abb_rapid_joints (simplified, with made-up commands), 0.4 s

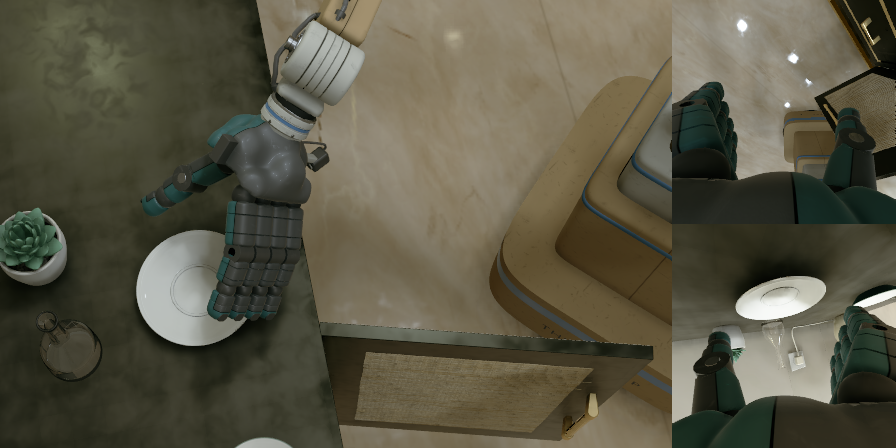R joints 16 55 103 36 -58 -48, 670 -493 402, 81 -10 -58, 28 93 23, 156, tips 0 -96 180, 43 93 184, 14 93 184, -14 93 184, -43 93 184. L joints 57 16 61 18 -113 99, 675 241 325, 0 0 -100, 0 -100 0, 156, tips 0 97 180, 43 -93 183, 14 -93 183, -14 -93 183, -43 -93 183. Torso joints 378. Camera 960 -128 1653, -30 -19 -93, -56 83 1
T_ROB_R: MoveAbsJ [16.4,54.9,102.6,36.4,-58.1,-48.4], v10, fine, tool0;
T_ROB_R: g_MoveTo 156.4;
T_ROB_R: Set_thumb [0.0,-96.4,180.4];
T_ROB_R: Set_index [42.7,93.3,183.7];
T_ROB_R: Set_middle [14.2,93.3,183.7];
T_ROB_R: Set_ring [-14.2,93.3,183.7];
T_ROB_R: Set_little [-42.7,93.3,183.7];
T_ROB_L: MoveAbsJ [57.5,16.4,61.3,18.2,-113.0,99.3], v10, fine, tool0;
T_ROB_L: g_MoveTo 156.4;
T_ROB_L: Set_thumb [0.0,96.6,180.2];
T_ROB_L: Set_index [42.7,-93.4,183.4];
T_ROB_L: Set_middle [14.2,-93.4,183.4];
T_ROB_L: Set_ring [-14.2,-93.4,183.4];
T_ROB_L: Set_little [-42.7,-93.4,183.4];
Set_torso [378.1];

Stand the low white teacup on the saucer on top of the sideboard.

T_ROB_R: MoveAbsJ [11.8,50.8,120.6,21.7,-74.6,-35.6], v200, fine, tool0;
T_ROB_R: g_MoveTo 136.8;
T_ROB_R: Set_thumb [0.0,-82.5,180.2];
T_ROB_R: Set_index [42.7,77.2,183.1];
T_ROB_R: Set_middle [14.2,77.2,183.1];
T_ROB_R: Set_ring [-14.2,77.2,183.1];
T_ROB_R: Set_little [-42.7,77.2,183.1];
